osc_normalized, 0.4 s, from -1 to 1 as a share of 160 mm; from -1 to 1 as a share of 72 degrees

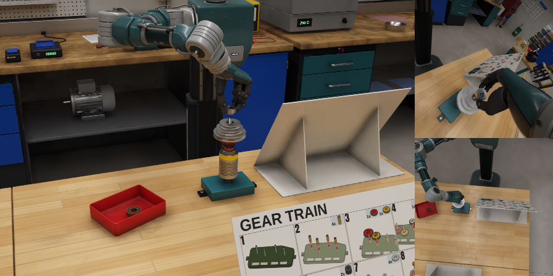R 540 -78 1114, 1 0 -100, -47 88 0, 24, tips 15 27 124, 24 67 126, 6 66 125, -10 43 56, -22 42 51. Base. Camera 1736 -421 1583, -89 21 -41, 22 97 1

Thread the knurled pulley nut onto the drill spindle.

[0.003, 0.004, -0.008, 0.000, 0.000, 0.000, 0.80, 0.000, 0.000, 0.000, 0.000, 0.000, 0.000, 0.000, 0.000, 0.000, 0.000, 0.000, 0.000, 0.000, 0.000, 0.000, 0.000, 0.000, 0.000]
